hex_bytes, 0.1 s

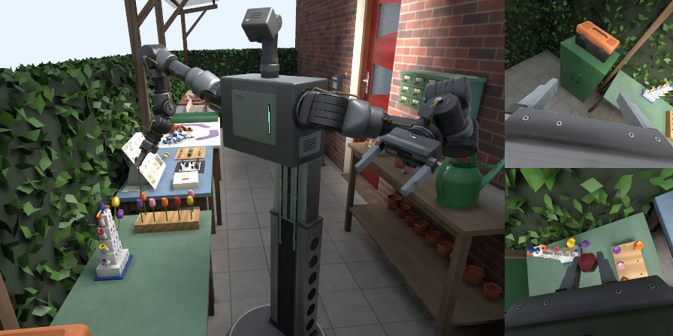R -537 507 1430, -54 81 -24, -9 23 97, 30. L 273 273 655, -74 54 -40, -52 -10 85, 110. Base. Camera 890, -1 35 94, 100 2 0

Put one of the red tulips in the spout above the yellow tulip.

83D7158C68968027FBFFF800800800800800800000800800800
